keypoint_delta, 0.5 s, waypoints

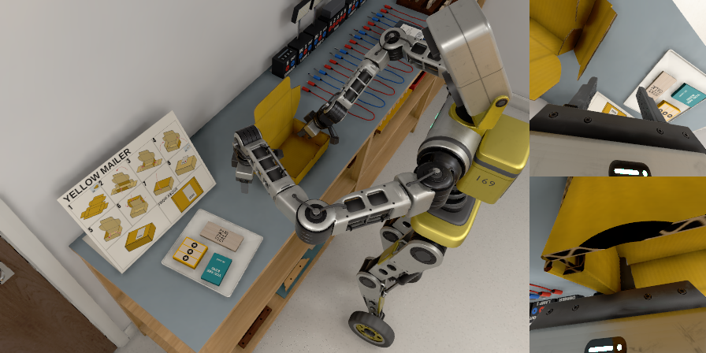R 138 1163 1069, -45 83 33, -59 0 -81, 10. L -54 1027 755, -5 99 11, -18 10 -98, 70. Base. Camera 1184, 0 80 60, 100 0 0

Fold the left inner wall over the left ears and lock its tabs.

R500518500494498498499498505 L482552481474500519533499496 B500500500
